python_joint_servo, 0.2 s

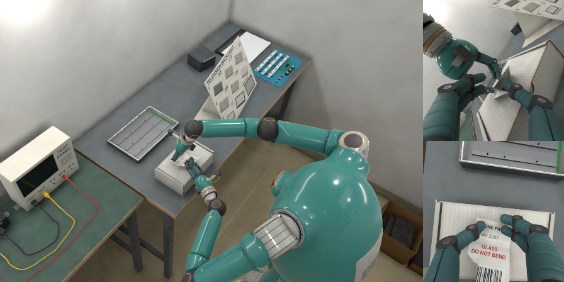R joints 93 5 -52 49 48 -85 128, 610 104 90, 32 2 -95, 32 -95 8, 25, tips 0 -23 146, 12 20 146, -12 20 146. L joints 31 47 -46 125 -38 -44 115, 515 106 119, 93 -36 -6, -25 -52 -81, 30, tips 0 25 146, 12 -22 147, -12 -22 147. Torso joints 454. Base. Camera -120 807 1386, 40 -51 -76, -71 -70 9
right.servo_j([1.632, 0.082, -0.911, 0.848, 0.835, -1.489, 2.229])
right.gripper.move(0.025)
right.move_thumb(0.000, -0.023, 0.146)
right.move_index(0.012, 0.020, 0.146)
right.move_middle(-0.012, 0.020, 0.146)
left.servo_j([0.535, 0.829, -0.802, 2.174, -0.657, -0.765, 2.000])
left.gripper.move(0.030)
left.move_thumb(0.000, 0.025, 0.146)
left.move_index(0.012, -0.022, 0.147)
left.move_middle(-0.012, -0.022, 0.147)
torso.move(0.454)
base.move(0.000, 0.000, 0.000)

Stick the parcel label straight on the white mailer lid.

right.servo_j([1.630, 0.078, -0.919, 0.834, 0.830, -1.488, 2.225])
right.gripper.move(0.023)
right.move_thumb(0.000, -0.020, 0.146)
left.servo_j([0.538, 0.828, -0.801, 2.171, -0.655, -0.763, 2.000])
left.gripper.move(0.028)
left.move_thumb(0.000, 0.023, 0.146)
